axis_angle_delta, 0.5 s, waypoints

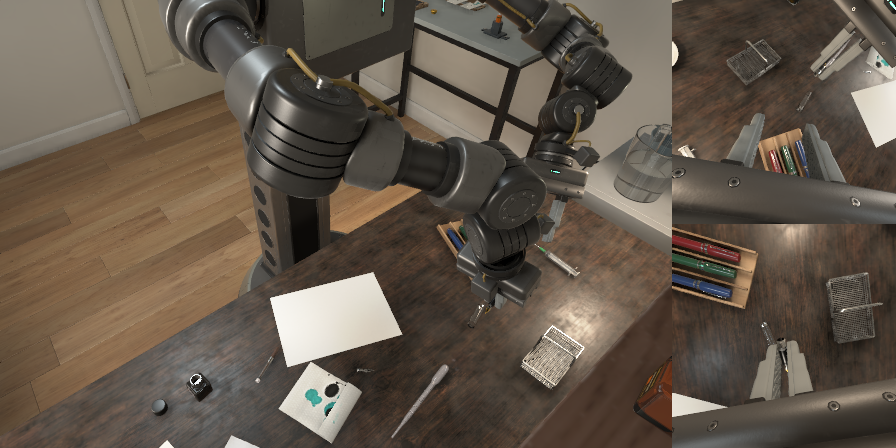R 584 -78 98, 4 30 -95, 99 9 7, 9. L 553 59 137, 32 -60 -73, -80 -59 13, 44. Base. Camera 746 -559 707, -54 46 -71, 65 76 0

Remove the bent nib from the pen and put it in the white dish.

right position: 3.9 4.6 1.0; rotation: 0.42 0.34 -0.84 41.0; gripper: 0.0
left position: 3.9 0.0 1.0; rotation: -0.45 0.47 0.76 19.4; gripper: 2.4
base: 0.0 0.0 0.1
